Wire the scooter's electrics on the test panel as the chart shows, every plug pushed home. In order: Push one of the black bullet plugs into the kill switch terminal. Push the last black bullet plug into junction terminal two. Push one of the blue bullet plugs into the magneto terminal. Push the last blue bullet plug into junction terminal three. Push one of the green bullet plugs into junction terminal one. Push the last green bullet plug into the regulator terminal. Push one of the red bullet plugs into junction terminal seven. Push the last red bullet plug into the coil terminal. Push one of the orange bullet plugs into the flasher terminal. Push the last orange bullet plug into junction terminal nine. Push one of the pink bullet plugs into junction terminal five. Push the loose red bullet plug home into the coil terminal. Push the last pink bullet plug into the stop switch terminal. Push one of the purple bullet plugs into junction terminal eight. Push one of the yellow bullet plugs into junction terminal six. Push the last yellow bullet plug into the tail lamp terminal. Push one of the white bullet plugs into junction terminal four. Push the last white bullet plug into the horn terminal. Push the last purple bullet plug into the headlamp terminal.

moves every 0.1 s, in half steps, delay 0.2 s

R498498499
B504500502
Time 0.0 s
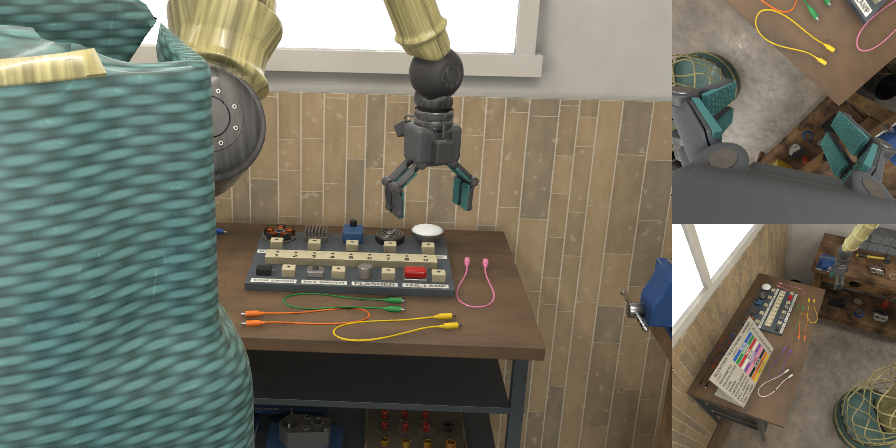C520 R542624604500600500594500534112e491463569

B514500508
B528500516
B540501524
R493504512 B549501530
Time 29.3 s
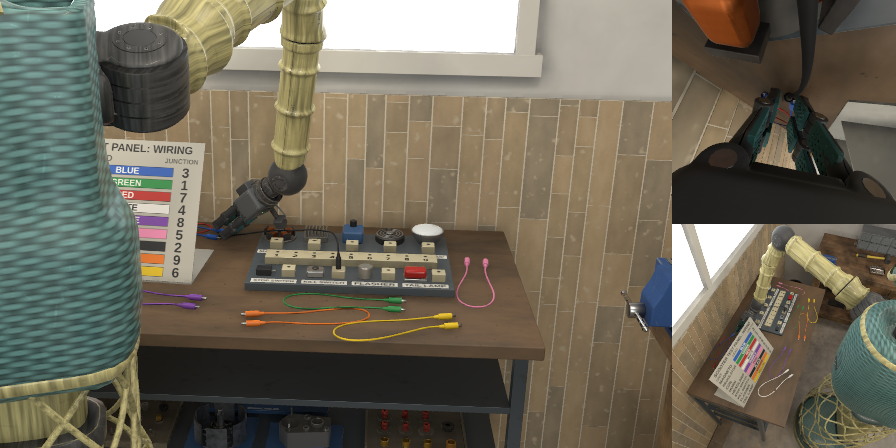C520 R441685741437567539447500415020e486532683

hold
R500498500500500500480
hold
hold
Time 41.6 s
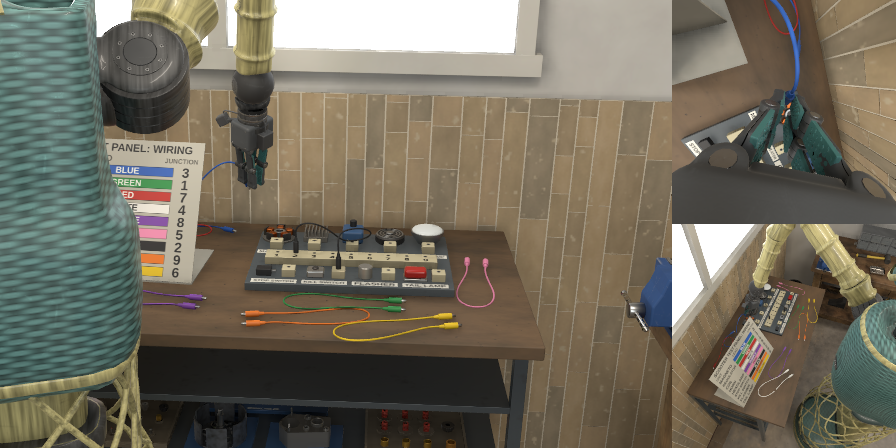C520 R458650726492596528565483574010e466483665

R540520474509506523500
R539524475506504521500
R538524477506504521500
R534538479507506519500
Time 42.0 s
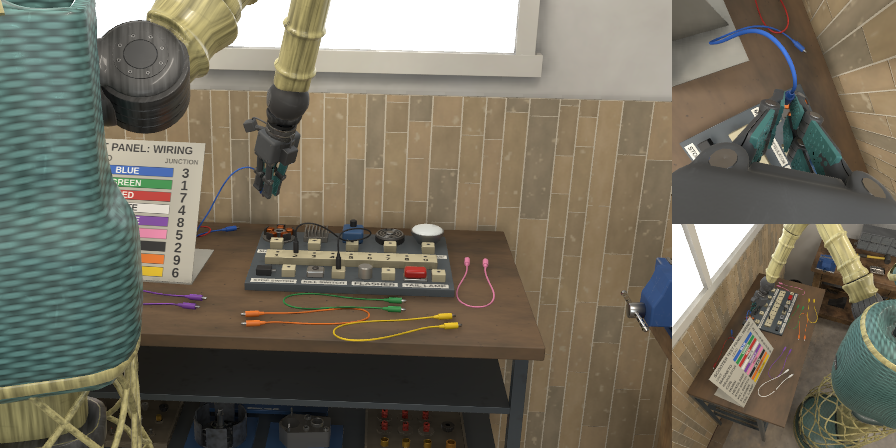C520 R467654721477591535571491570010e499491654

R528560479506504518500
R524574484506504518500
R516568490505504512500
R507554495
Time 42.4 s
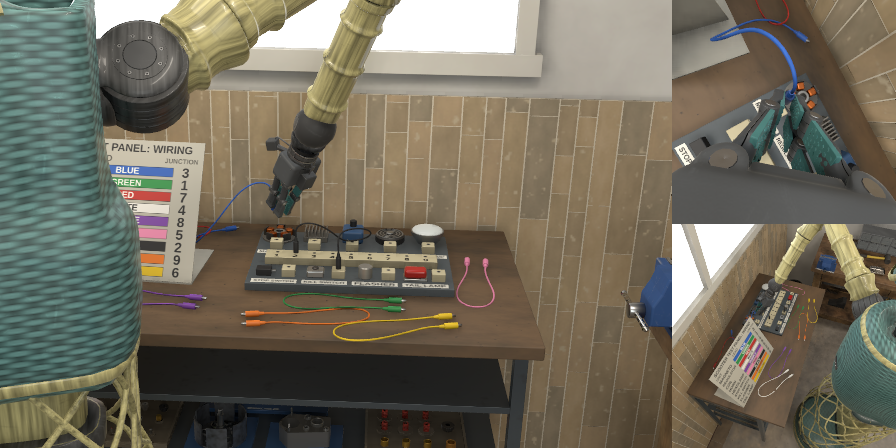C520 R474664716465585540574498568010e526510641

R498530499
R493508499500500500500
hold
hold
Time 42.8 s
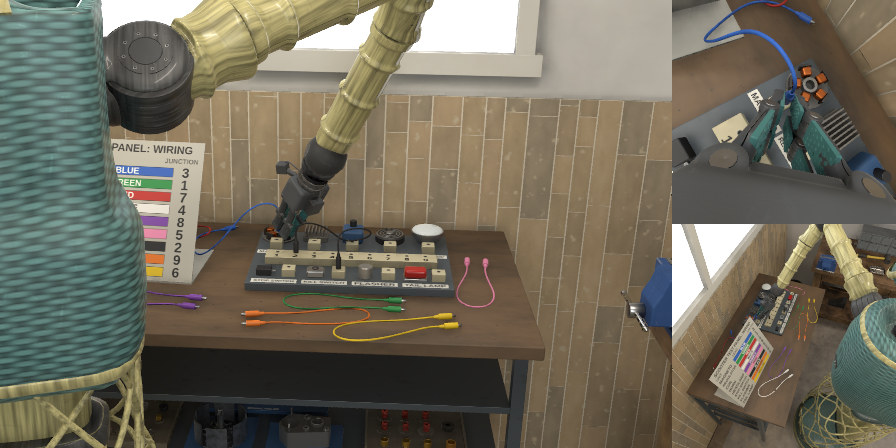C520 R477675715462583542575500567010e535524639

hold
hold
hold
R502502501
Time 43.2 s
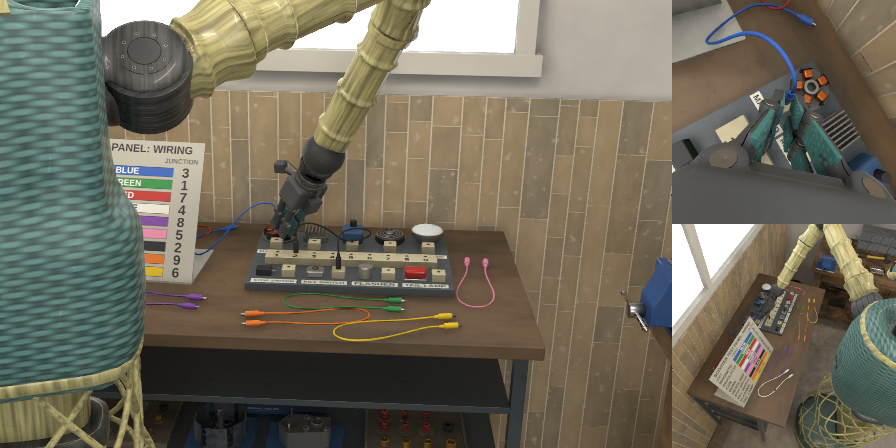C520 R475674715463583542574500567010e534524640

hold
hold
hold
hold
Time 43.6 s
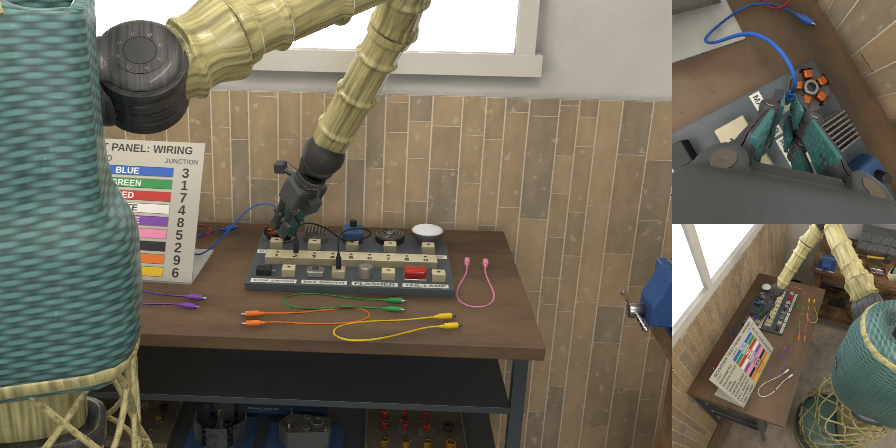C520 R476674715462583542575500567010e535525639

hold
R493508496
R494518495
R498518496
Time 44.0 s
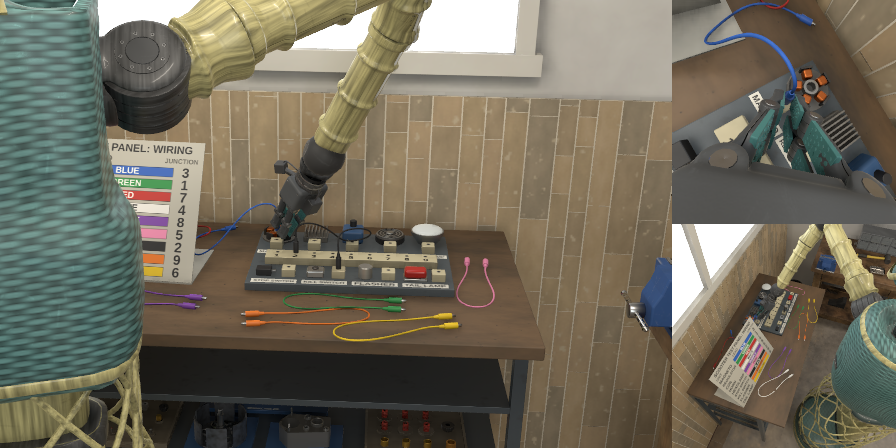C520 R475674715462583542574500567010e535525639

R503514500
R503514500
R498514499
R498514499
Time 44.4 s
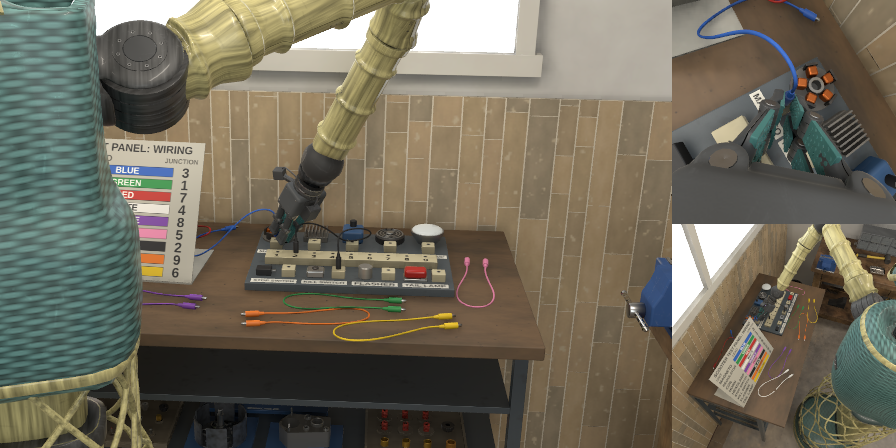C520 R475678715462582542574500567010e535528640

R498516499
R498520499
R501520498
hold
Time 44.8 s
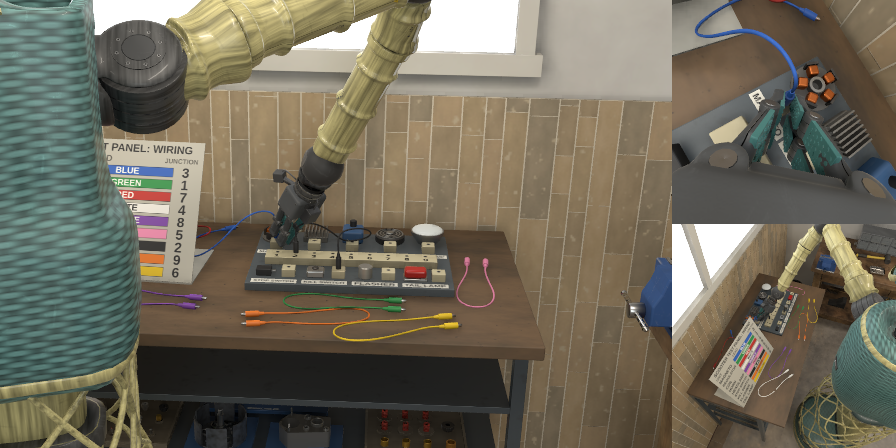C520 R475679715462581544575499567010e536530640

hold
R500516497
hold
hold
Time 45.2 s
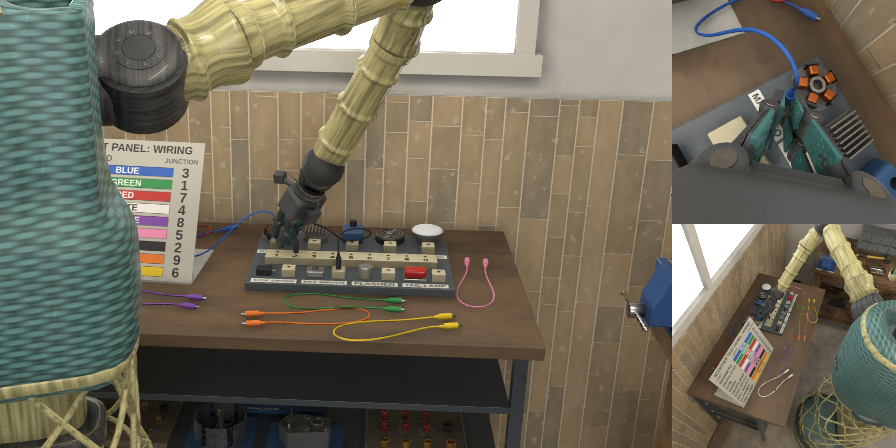C520 R475679715461581544574499567010e537531639

R500518497
hold
hold
hold
R500512497
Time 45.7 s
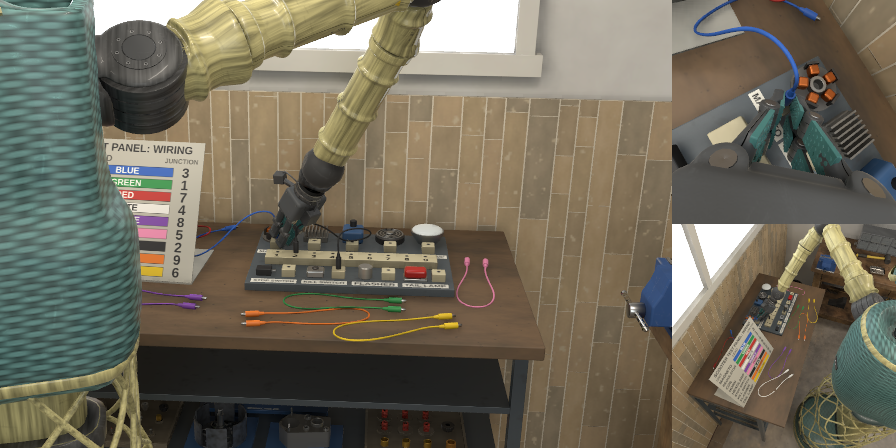C520 R475680715462581544575499567010e537531640

R501506496
R504506495
R505506494
R504510495
R503514497
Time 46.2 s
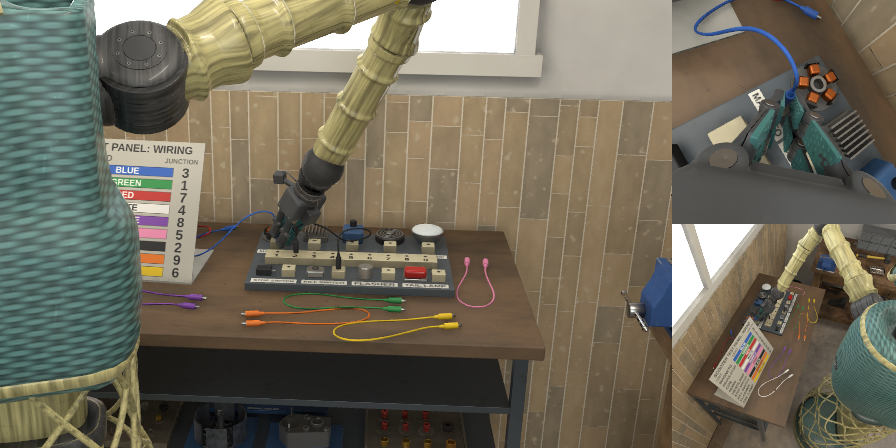C520 R475680715462582543574500567010e536531640

hold
hold
R501510498
hold
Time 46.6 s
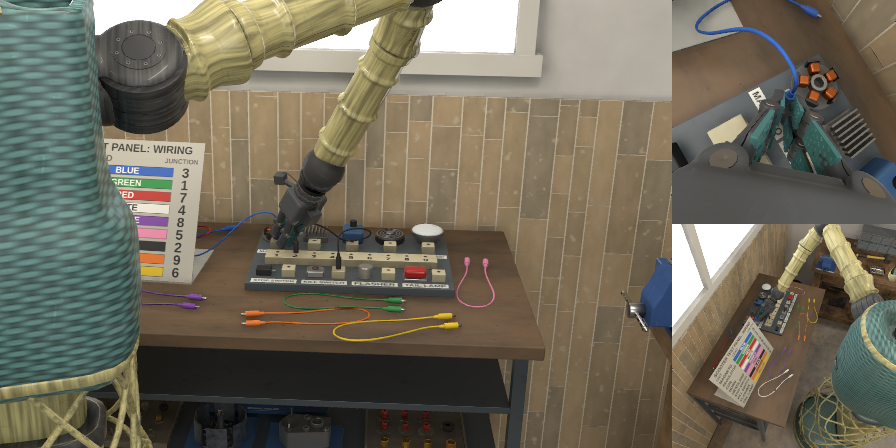C520 R475680715462582543574500567010e537532639

hold
R501504498
R501502498497500497515
hold
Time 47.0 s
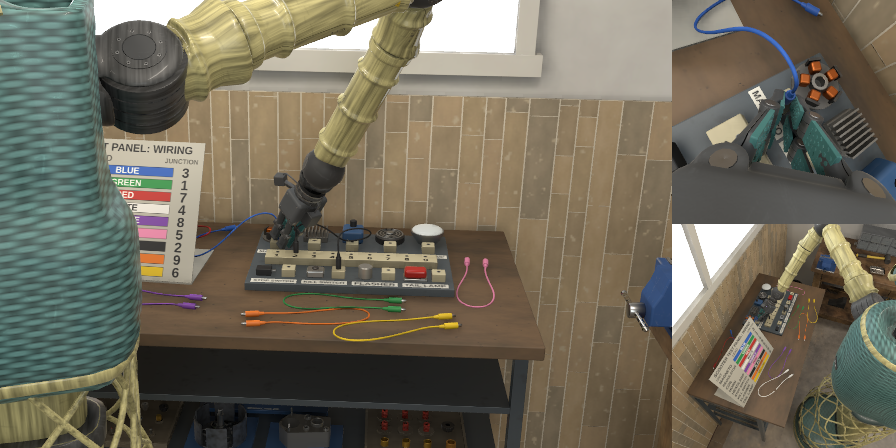C520 R475681715462582543574500567010e537532640

hold
hold
hold
hold
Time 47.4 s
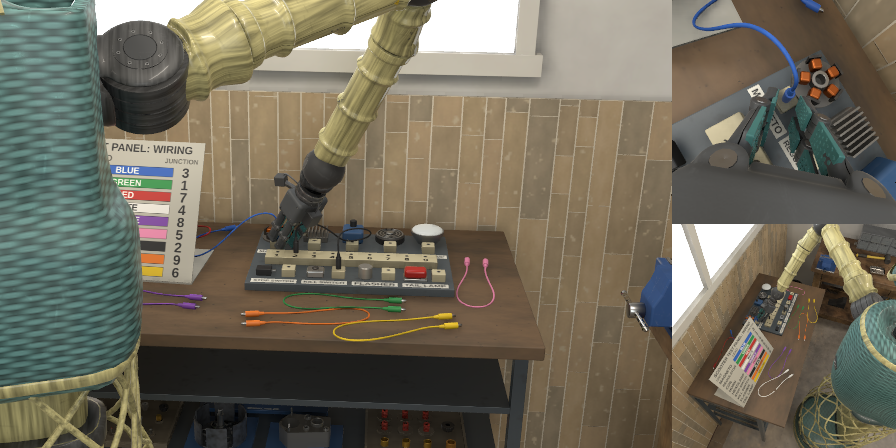C520 R476681715462583542574500567025e536531641

hold
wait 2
R500498497
hold
hold
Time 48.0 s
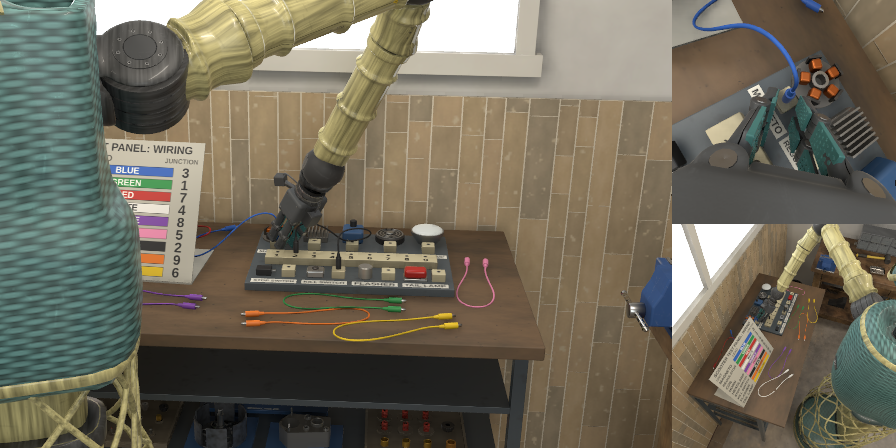C520 R475681715463583542574500567026e535530641

hold
R504474495500500500506
R509448489
R510426485501498498500
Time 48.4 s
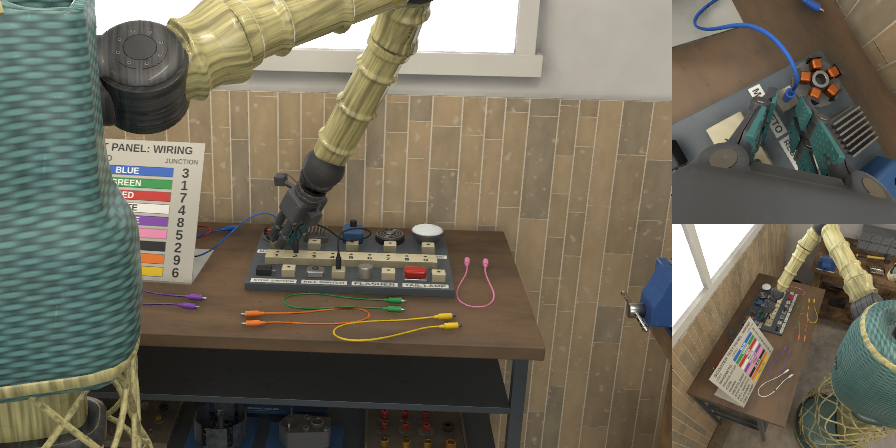C520 R476680714463583542574500567026e536530641

R508416484501496498500
R503406490502492494500
R493396496506480487500
R475394511505468478500
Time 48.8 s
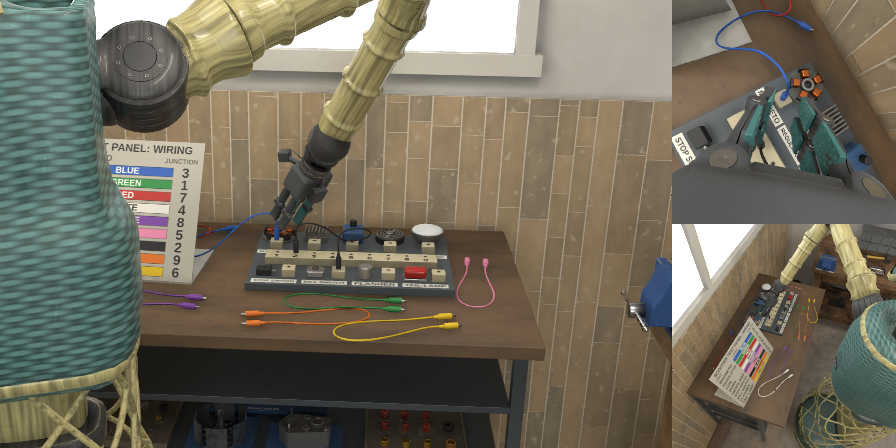C520 R478664711462583542573499568031e538520631

R449406530502462473500
R426428551497462472500
R412460565492462470500
R407482568487466466500e380466603
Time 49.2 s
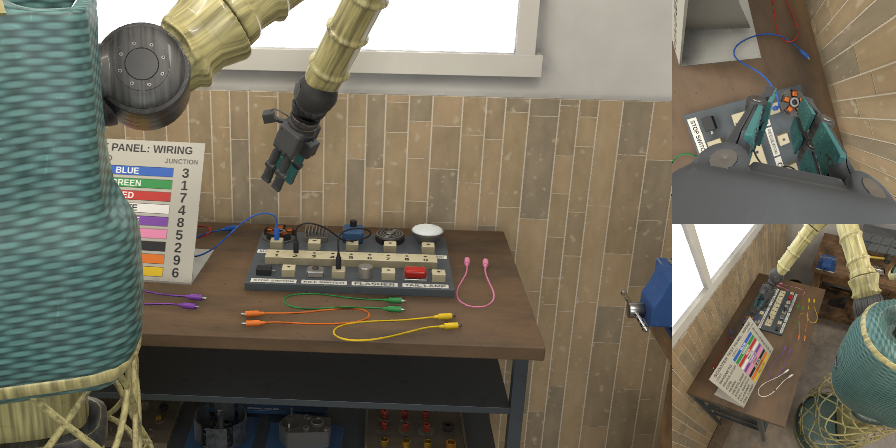C520 R471643715467587536554486583031e529500629

R408494566485470464500e363472607
R415498562485474464500
R419504550487478463500
R424508541487482463500
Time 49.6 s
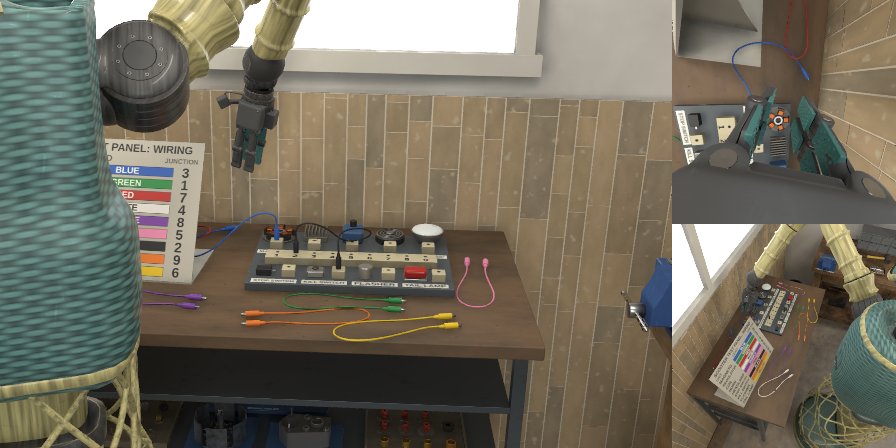C520 R452640730484597520528485595031e502490650

R435510531489486467500
R452514520492490472500
R474512509496494483500
R487504503498498493500
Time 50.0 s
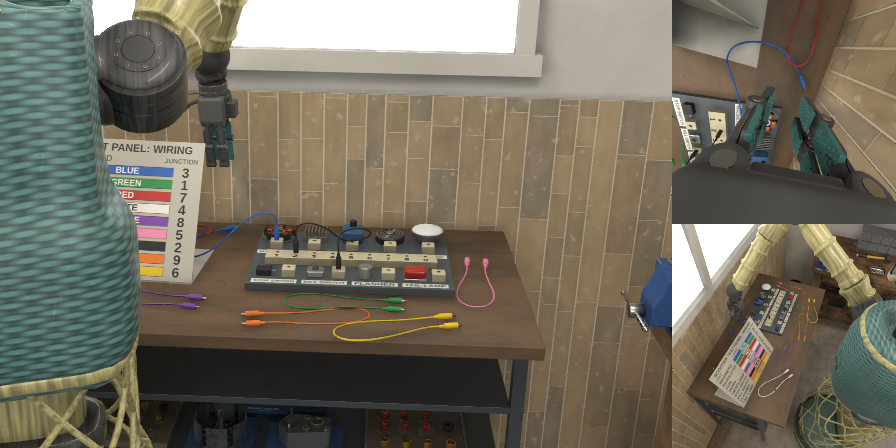C520 R437642739508599510512489599031e470488668

hold
hold
hold
R500500500
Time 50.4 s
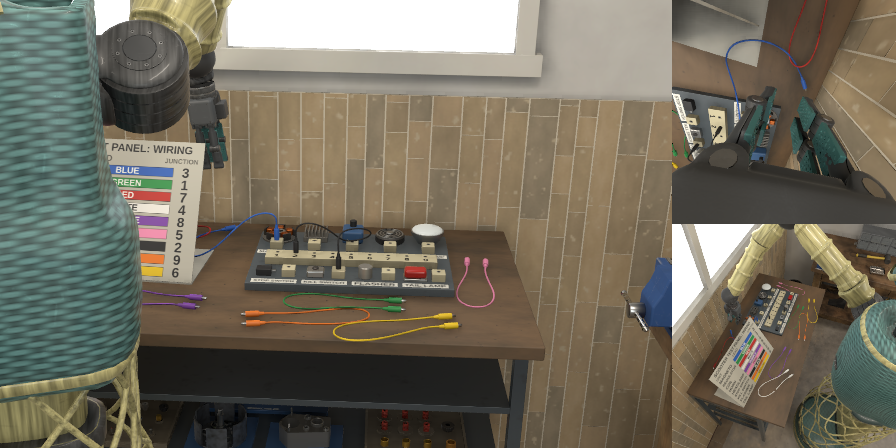C520 R435643740514599508510491599031e460489672

hold
R503500500
R503500500
hold
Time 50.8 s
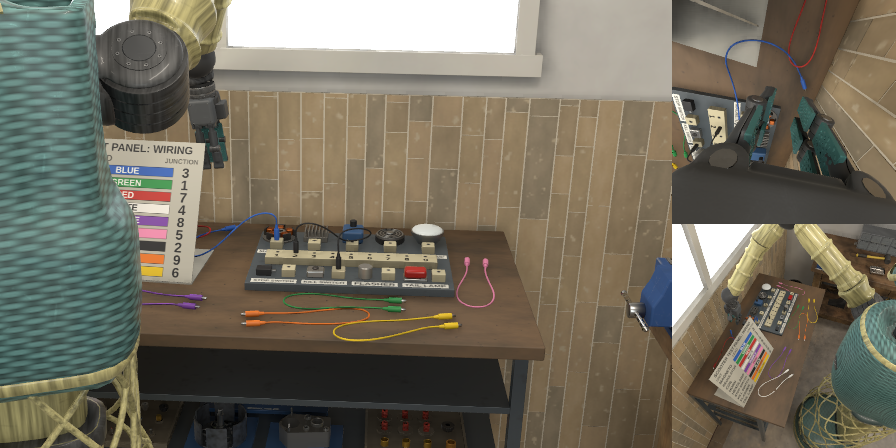C520 R435643740513599508510491599031e460489672

hold
R497508503501496490500
R495518506501492480500
R490530512501488467500
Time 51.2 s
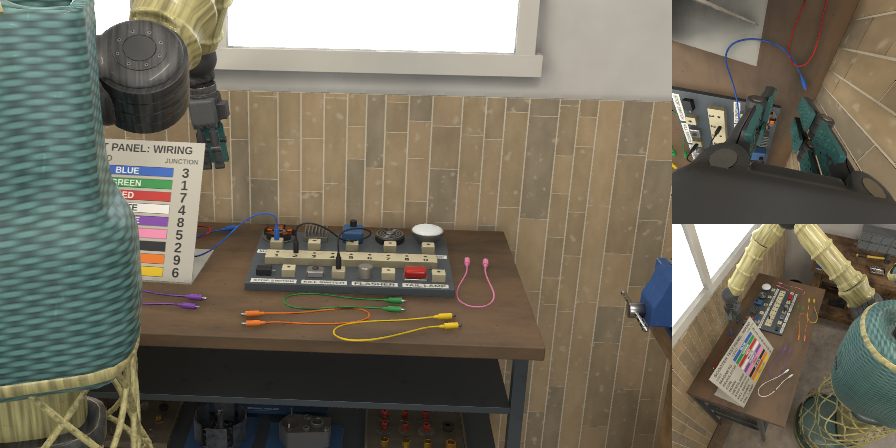C520 R435643740514599508509490599031e460489672

R487540518502486457500
R486550520500486453500
R488554521499486452500
R489562525496486452500
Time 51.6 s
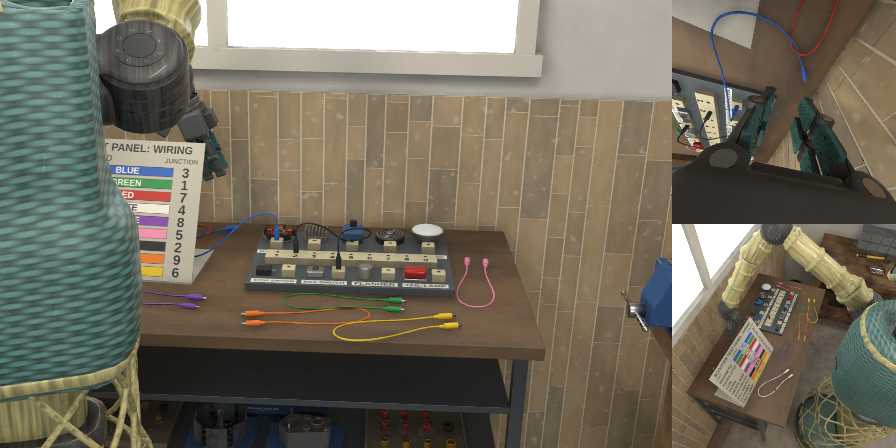C520 R434650743538592511498489599031e436493677

R488570529496486452500
R486582535496488458500
R483588536497490466500
R491570529498492477500
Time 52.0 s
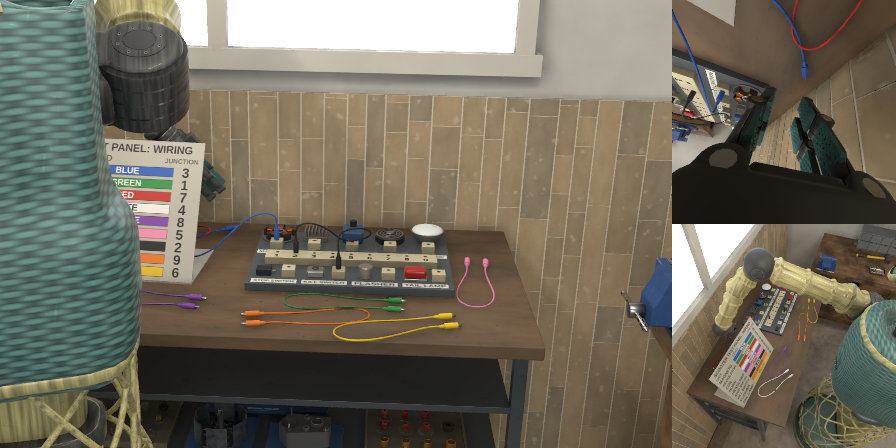C520 R432665749566574513485496599031e405512685

R496546517500496487500
R498520509
R499506502
hold
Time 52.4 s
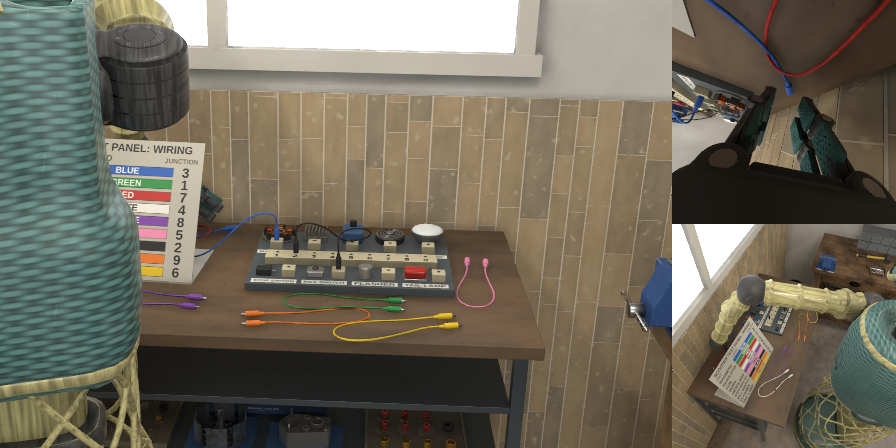C520 R430678755575564514481501598031e394535689

hold
R497500500500498503500
R496498502499496504500
R497498500499494504500e500490497
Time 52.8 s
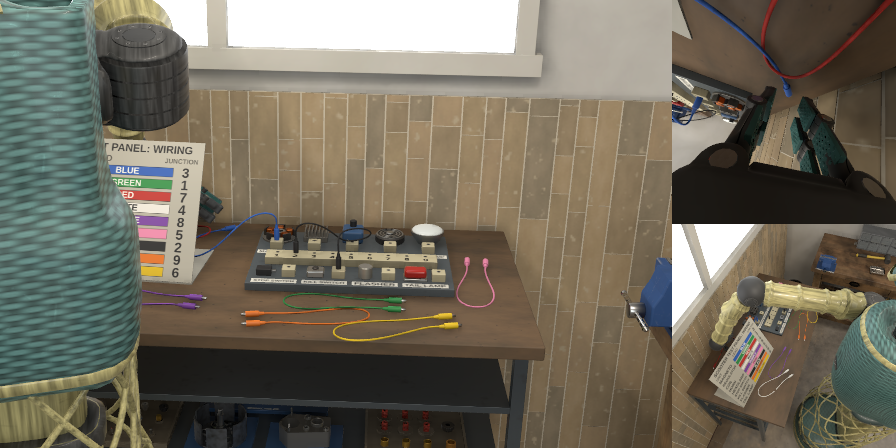C520 R429678755575564515481500598031e394536689

R498500499499494504500
hold
hold
R499500502
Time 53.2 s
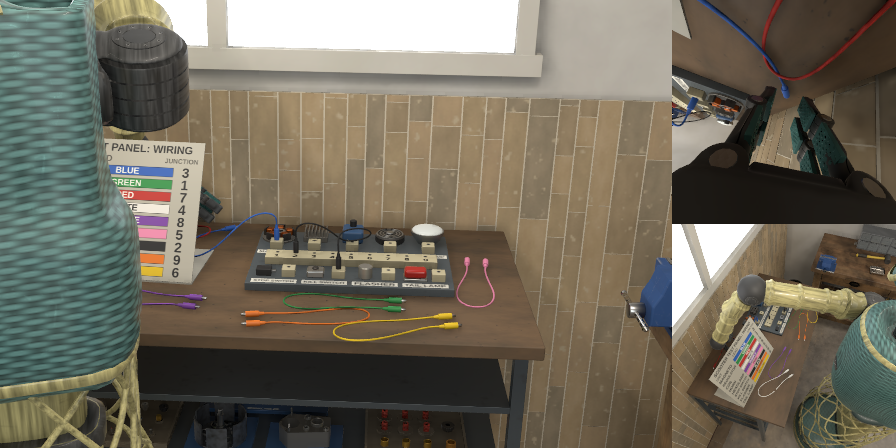C520 R429678755573567517477500597031e394534689

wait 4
R498498499
hold
hold
hold
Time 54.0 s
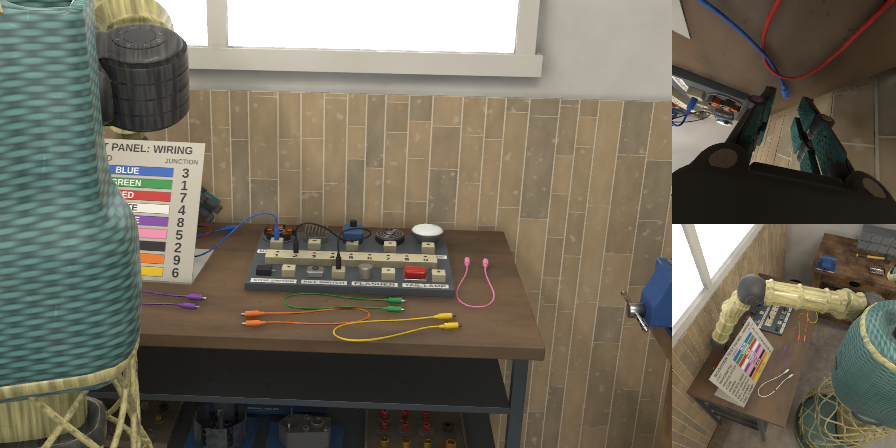C520 R429678756572567517477500597031e394534689

R519508503501502498494
R537516505
R545520506500502497500
R540520505501502496500
R529522503
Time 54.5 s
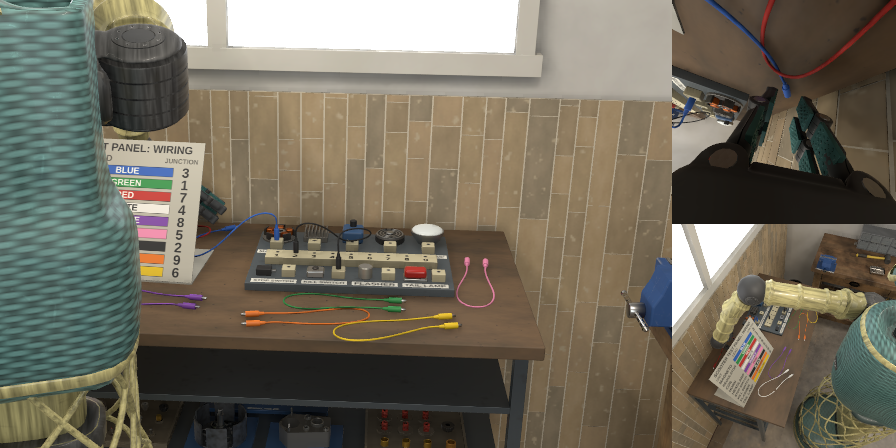C520 R433680756573566517478500597025e396536690

R516522503
R506518499
R501512498
hold
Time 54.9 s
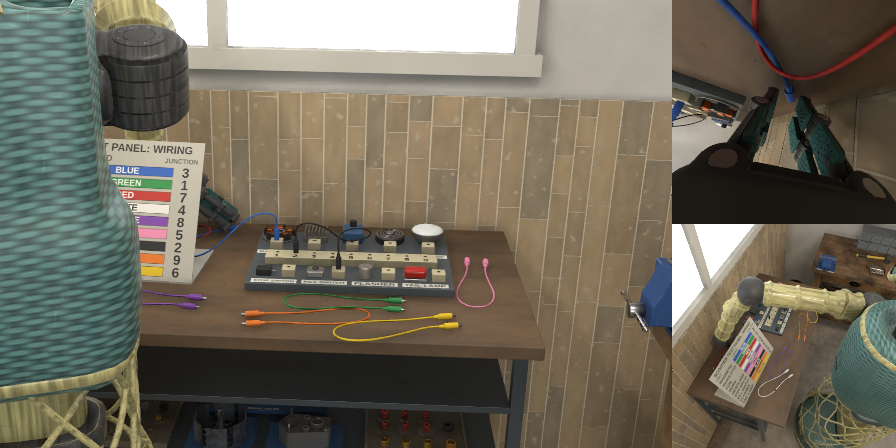C520 R439684757575565516479500598025e398541691

R500504500
hold
R500504500500500500490
R500504500500500500490
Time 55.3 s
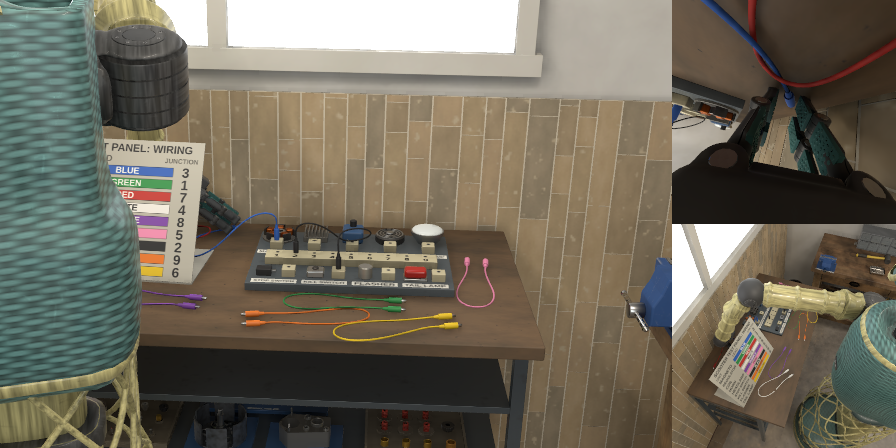C520 R439686757575564517479500598025e398542692

R500504500500500500490
R500504500500500500492
R500502500500500500493
R500502500500500500494
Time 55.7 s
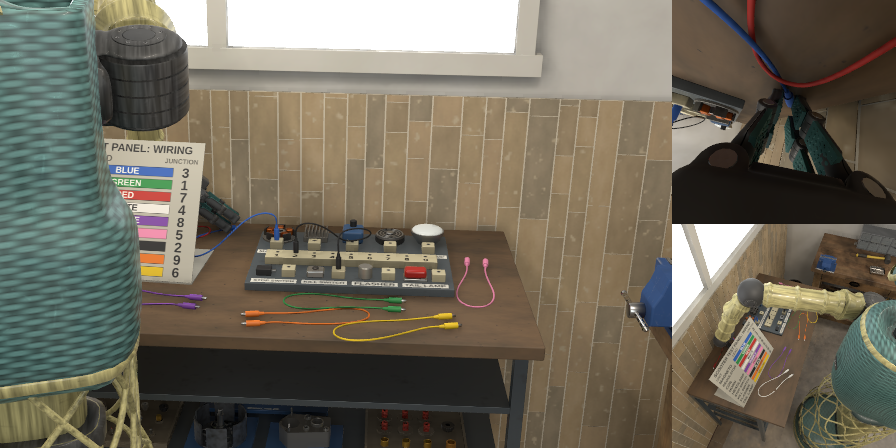C520 R439686757575564517479500598012e398542692

R500502500500500500494
R500502500500500500494
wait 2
R501478496e492478494
R501450493499500502500
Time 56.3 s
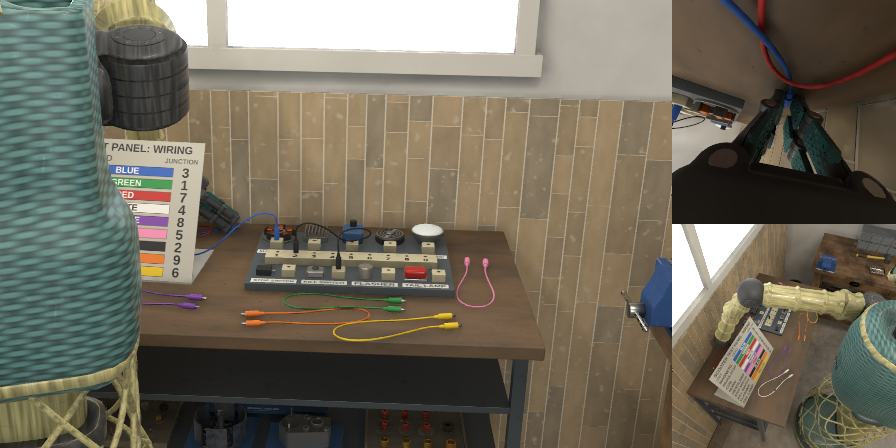C520 R439686757575564517479500598011e398542692

R503414490498496506500
R511394483495490509500
R526392478489478519500
R538404470481470529500
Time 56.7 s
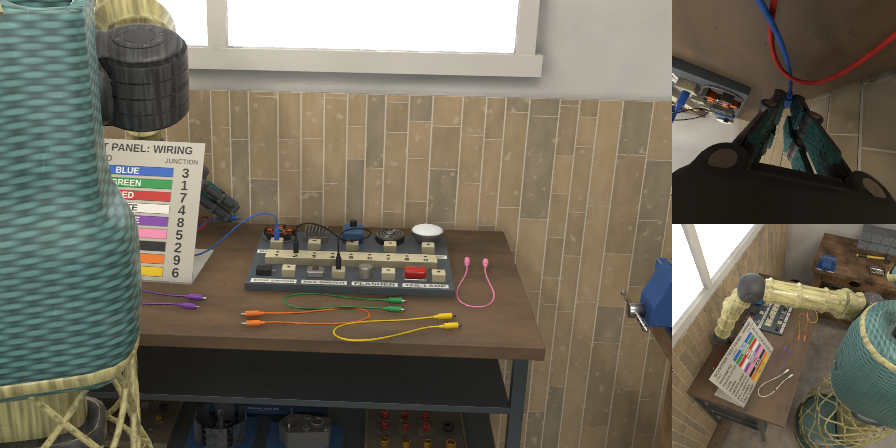C520 R440676756573566517477500597011e398532689

R554420454476464532500e627364460
R569440440474462531500e652386458
R573462431471462528500e660414459
R573480428467462527500e653440461
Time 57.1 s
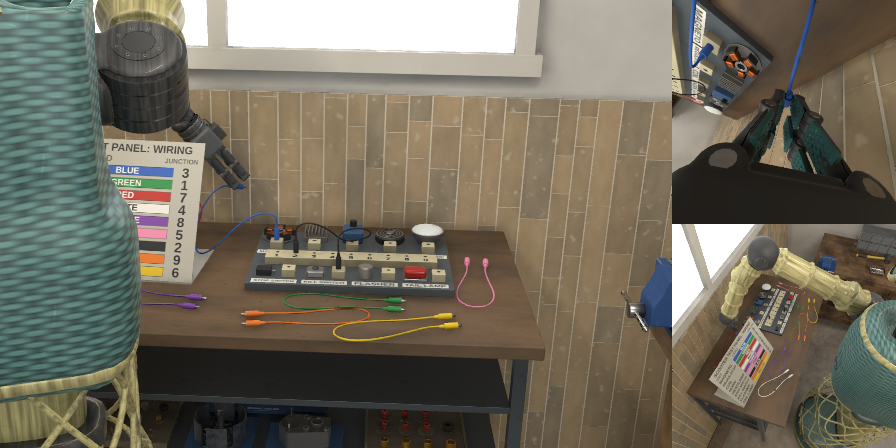C520 R448655749556580523456505590011e416502681

R572492430467464524500e657462462
R570496436467466524500e671482461
R563498440468470520500e664498460
R554500448470474517500e654514459
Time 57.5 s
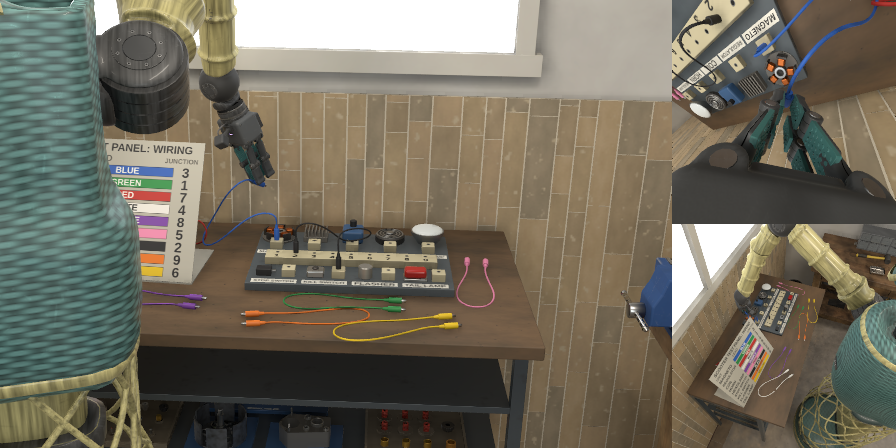C520 R463649734533593516432512572011e448487673

R548502455470476517500e654530457
R548506455467476517500
R553510453465474517500
R554520451462474520500
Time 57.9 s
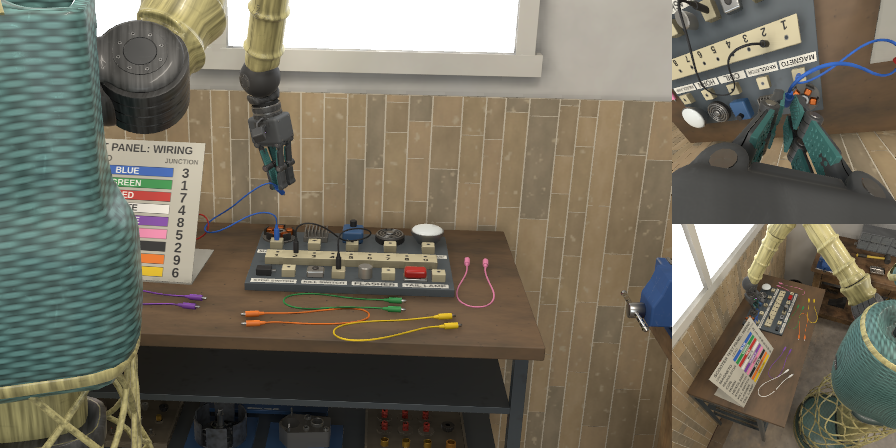C520 R475649722518598499416516553011e482489663

R551530454458474522500
R545544462456474521500
R537556468456474521500
R525562479456478521500
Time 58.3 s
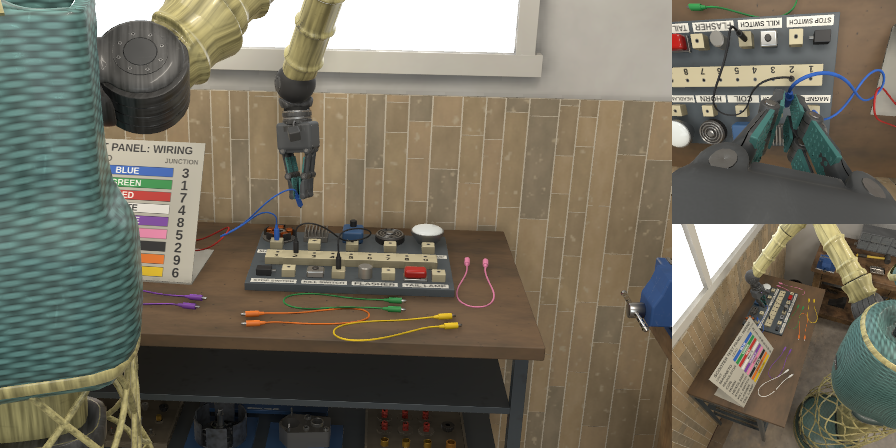C520 R487654711506596474406514531011e509504655

R516564490461482519500
R508560496469484516500
R501550498480488512500
R497534497489494507500
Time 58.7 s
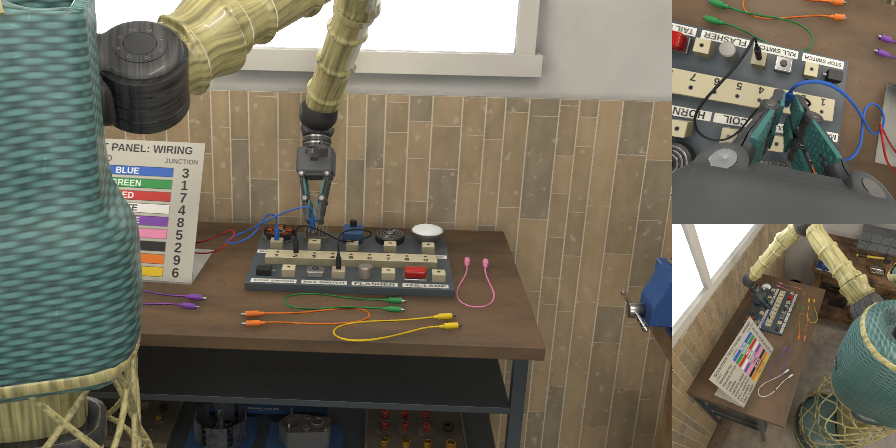C520 R493667707498583445401505511011e514527663

R498514496
R498502499500500500500
hold
hold
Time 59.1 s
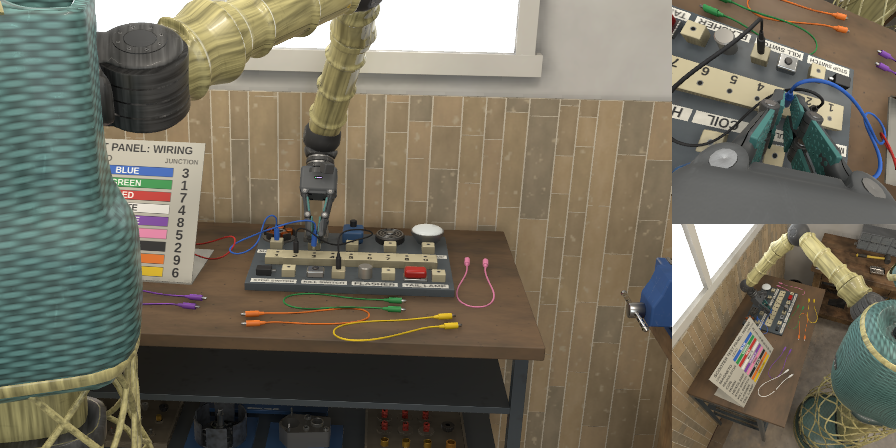C520 R493675706496577436400500505011e511537668

R498498499
hold
R500504497499500494500
R500510497499500489500e475496518
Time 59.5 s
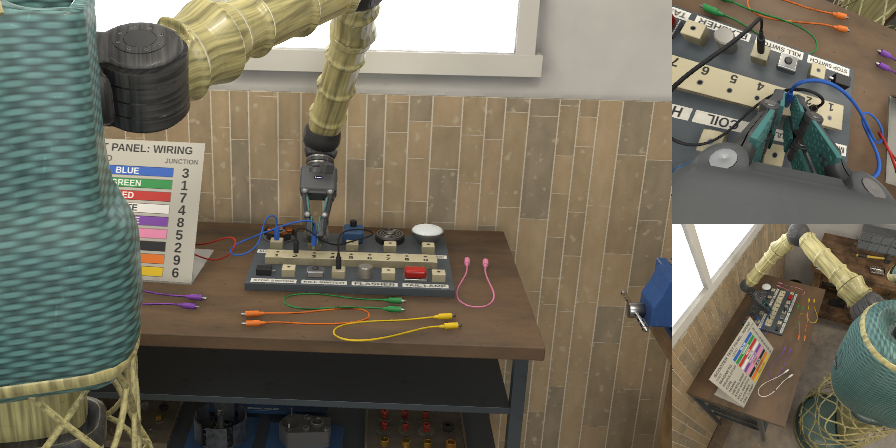C520 R493675706496577436400500505011e511537669

R497514500
R497516500
R500512497
hold
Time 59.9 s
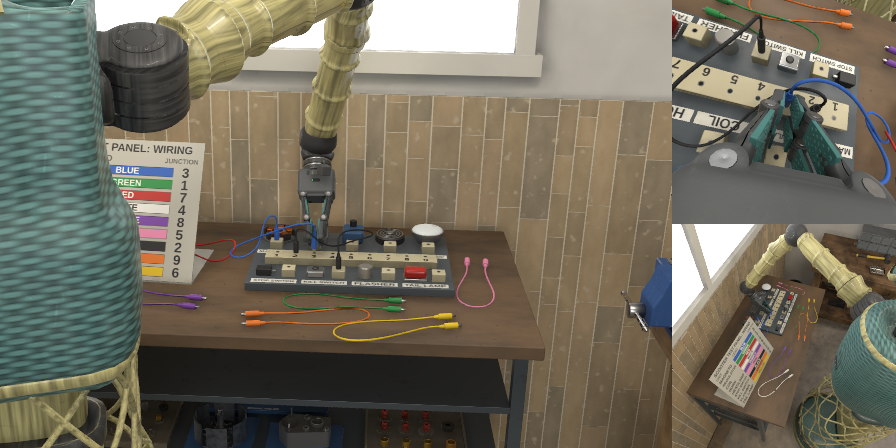C520 R493677706500577436400505505011e508537671

hold
R501504498501500498500
hold
R501508498
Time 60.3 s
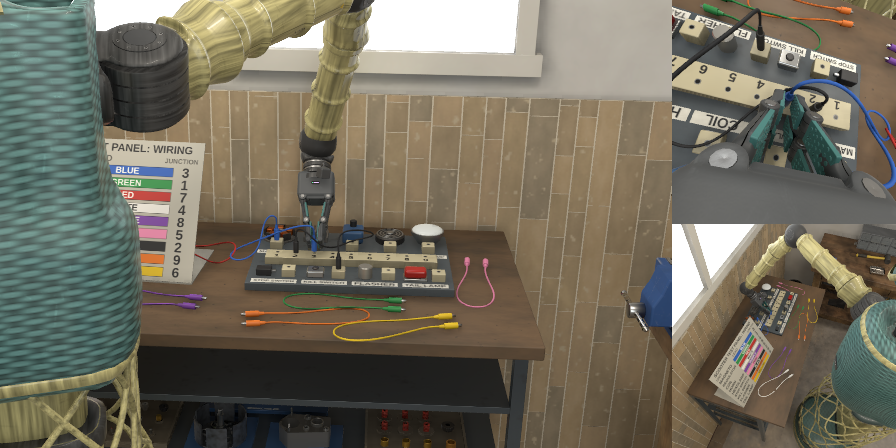C520 R493678706500576435400504505011e507538672

R501512498
R501514498
R500516497
R500518497
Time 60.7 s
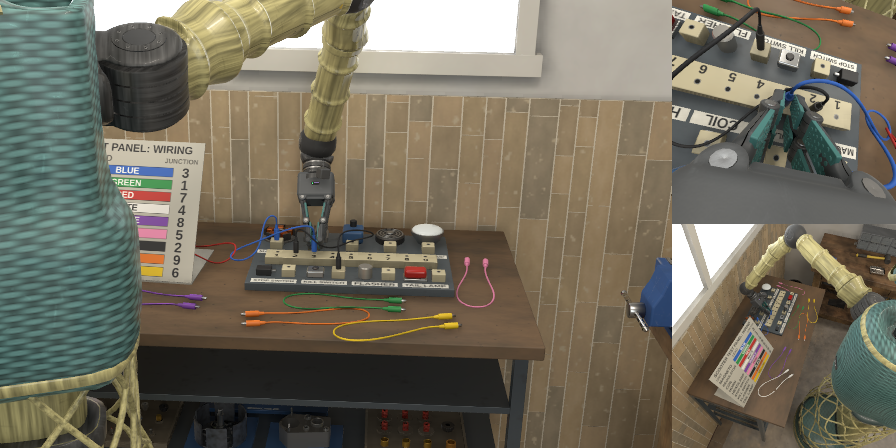C520 R493678706500576435400505506011e507539672

R500514497
hold
hold
R501508498
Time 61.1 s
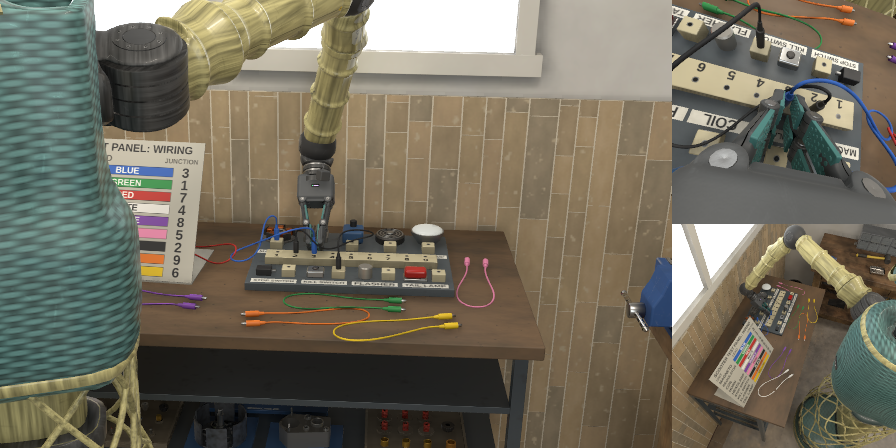C520 R493679706500576434400505505011e507540673

R501502498503500500515
hold
R500500497
R497496497503500500500
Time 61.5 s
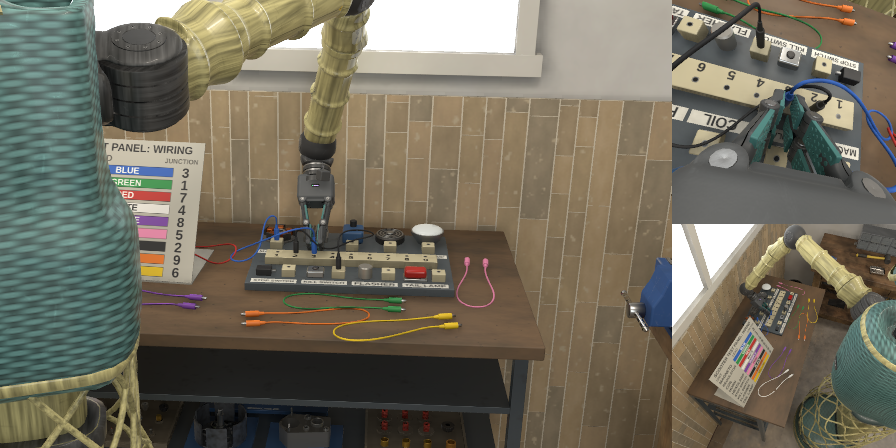C520 R493679706500576435400505505014e507540672

hold
hold
R500500500
hold
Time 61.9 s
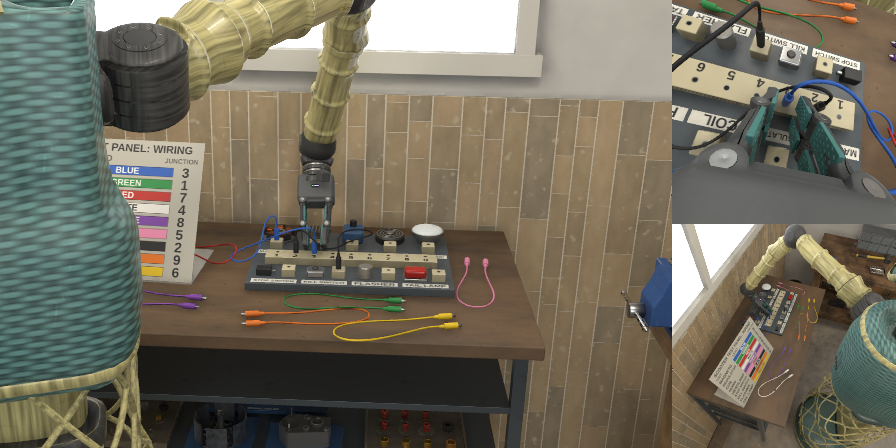C520 R493679706500577436400505505026e507539672

hold
hold
R499474507500500500506
R503448513500498500500
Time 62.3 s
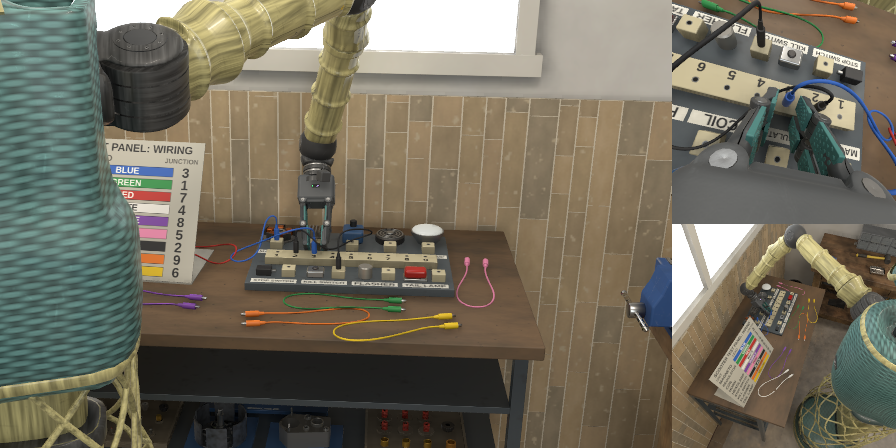C520 R493679706500577436400505505026e507539672

R502430504504484508500
R498428490506468515500
R499434486506456521500
R501442490505450522500e521456465
